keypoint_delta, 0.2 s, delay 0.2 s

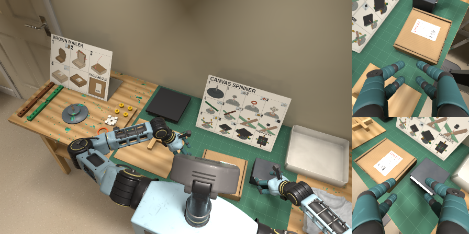R 386 1106 547, -22 77 60, 93 -2 37, 57, tips 18 -37 131, 19 37 131, -19 37 131, -19 -37 131. L 48 1105 694, 51 86 5, 9 1 -100, 22, tips 19 19 131, 19 -19 131, -19 -19 131, -19 19 132. Base. Camera 1270, 0 78 63, 100 0 0

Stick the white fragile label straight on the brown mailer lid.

R502500500493497498502500501t500501500i500500500m500500500r500500500 L485497504507495508506496499t500500501i500501499m500500500r500500500 B500500500
